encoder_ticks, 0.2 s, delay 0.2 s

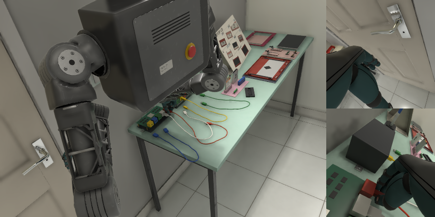R joints -10 17 -14 86 -25 -80 113, 359 -380 53, 6 -3 -100, 2 -100 3, 8, tips 12 35 124, 22 57 125, 7 58 126, -10 43 56. L joints -30 21 -31 134 -36 -97 87, 262 215 237, 0 0 -100, -58 -82 1, 96, tips 15 12 123, 21 -106 124, 4 -106 125, -13 -107 122. Torso joints 624. Base. Camera -534 493 949, 60 -56 -58, -74 -65 -14
1929,2241,1885,3021,1766,1138,3336,8,12,35,124,22,57,125,7,58,126,-10,43,56,1704,2287,1699,3570,1634,945,3032,96,15,12,123,21,-106,124,4,-106,125,-13,-107,122,624,0,0,2048

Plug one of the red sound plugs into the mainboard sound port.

1928,2241,1884,3021,1765,1137,3336,16,12,31,124,21,62,125,7,63,126,-10,42,57,1704,2287,1699,3570,1634,945,3032,96,15,12,123,21,-106,124,4,-106,125,-13,-107,122,624,0,0,2048
